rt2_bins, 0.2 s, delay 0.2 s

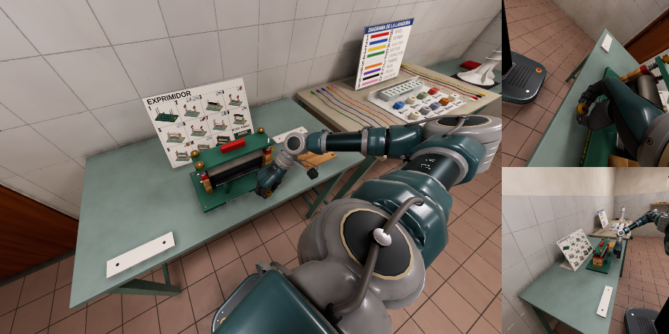R 297 -322 42, 0 0 -100, 25 97 0, 19, tips 14 27 125, 24 62 126, 6 62 125, -9 40 58, -21 40 53. Base. Head -43 52. Camera 106 -57 606, 45 -42 -79, -68 -73 0

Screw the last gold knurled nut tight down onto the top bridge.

0 142 114 159 129 130 171 243 128 129 128 128 127 128 128 127 127 127 129 128 128 129 127 128 128 128 128 128
